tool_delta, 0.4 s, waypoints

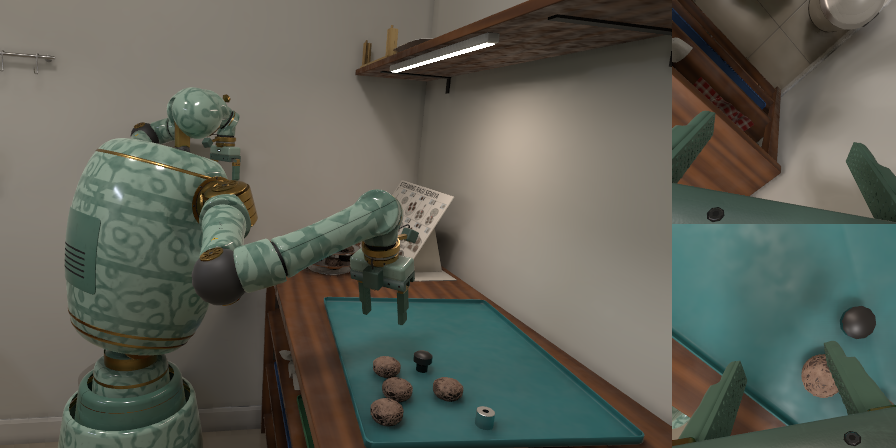R 115 345 901, 14 96 23, 84 1 -54, 66. L -363 209 1661, 0 100 0, -73 0 69, 110. Base. Camera 450, 1 19 98, 100 -6 0

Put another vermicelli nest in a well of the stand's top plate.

R455535526499497501500 L500500500 B500500500
